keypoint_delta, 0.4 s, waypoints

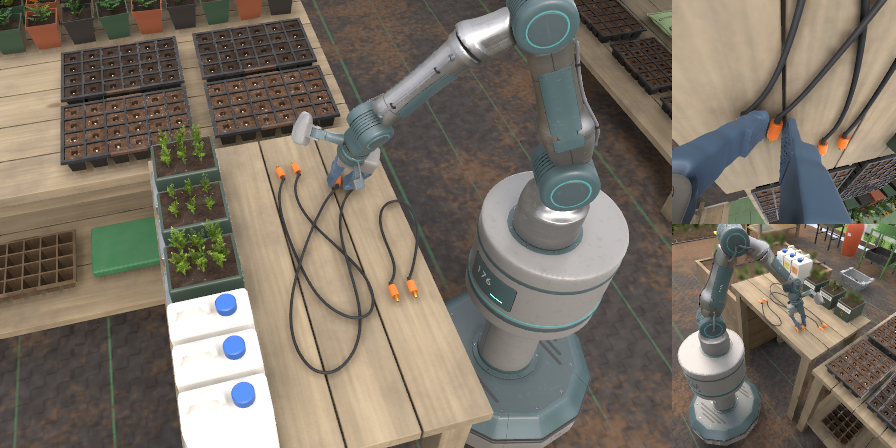R -2 1089 1068, -28 91 29, -95 -30 2, 21. Base. Camera 1973, 0 76 65, 100 0 0

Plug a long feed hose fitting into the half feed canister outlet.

R498509504497499500505502500 B500500500
